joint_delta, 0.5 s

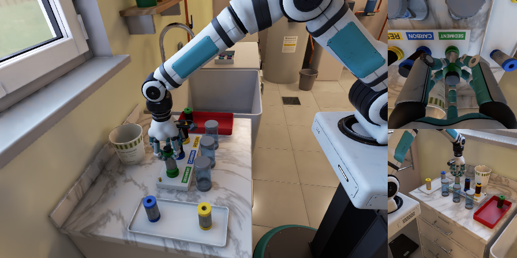R joints 1 38 88 0 54 -30, 661 -4 136, 1 0 -100, 87 49 1, 32, tips 0 -23 145, 22 -7 146, 14 20 146, -15 21 146, -24 -8 146. Torso joints 847. Base. Camera 479 557 650, 12 -80 -59, -99 -9 -8

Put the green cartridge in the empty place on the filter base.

R500527503500472500485t500530480i459513467m476466467r525465467l542513467 T499 B500500500
